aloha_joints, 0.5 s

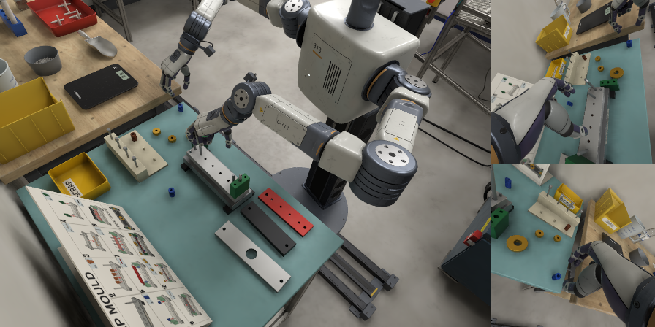R joints 65 84 -67 129 61 -63 47, 467 -334 952, 0 0 -100, 100 5 0, 40, tips 15 19 124, 24 74 126, 6 75 125, -10 40 66, -21 39 59. L joints 104 31 -96 111 77 -57 43, 512 -7 1020, 0 0 -100, -73 68 0, 78, tips 15 0 124, 24 -93 125, 7 -93 125, -10 -40 66, -21 -39 59. Torso joints 662. Base. Camera 784 535 1709, -36 -49 -79, -84 54 5
[1.807, 0.547, -1.683, 1.930, 1.346, -1.003, 0.749, 0.81, 0.015, 0.000, 0.124, 0.024, -0.093, 0.125, 0.007, -0.093, 0.125, -0.010, -0.040, 0.066, -0.021, -0.039, 0.059, 1.136, 1.473, -1.167, 2.246, 1.066, -1.104, 0.824, 0.42, 0.015, 0.019, 0.124, 0.024, 0.074, 0.126, 0.006, 0.075, 0.125, -0.010, 0.040, 0.066, -0.021, 0.039, 0.059, 0.662, 0.000, 0.000, 0.000]

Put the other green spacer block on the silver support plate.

[1.727, 0.510, -1.604, 1.796, 1.620, -0.947, 0.172, 0.81, 0.015, 0.000, 0.124, 0.023, -0.093, 0.125, 0.006, -0.093, 0.125, -0.010, -0.041, 0.066, -0.022, -0.040, 0.059, 1.034, 1.453, -1.229, 2.227, 0.903, -1.006, 0.905, 0.42, 0.015, 0.019, 0.124, 0.024, 0.074, 0.126, 0.006, 0.075, 0.125, -0.010, 0.040, 0.066, -0.021, 0.039, 0.059, 0.662, 0.000, 0.000, 0.000]
